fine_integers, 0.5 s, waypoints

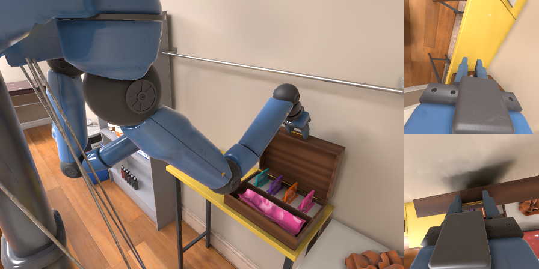R 732 -159 318, 65 6 -76, 9 -100 0, 50. L 401 141 185, 54 19 -82, 78 27 57, 20. Base. Camera -39 -566 693, 55 71 -44, 79 -61 1
73230,-15872,31764,-29107,-1302,-10801,4997,40079,14148,18456,15722,22079,6885,2010,0,0,0

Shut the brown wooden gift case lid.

68719,-16321,30836,-28531,-1181,-12293,4476,40108,14136,18450,15722,22078,6887,2010,14,0,1
